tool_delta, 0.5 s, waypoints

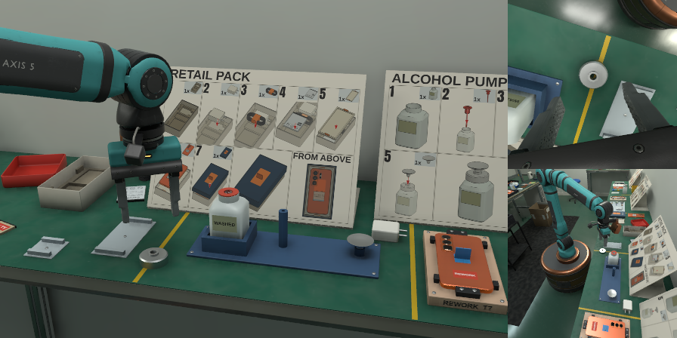R -178 421 837, 0 100 0, -96 0 -27, 70. Camera 518, 0 38 92, 100 1 0

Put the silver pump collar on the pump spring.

R500502578500499488500
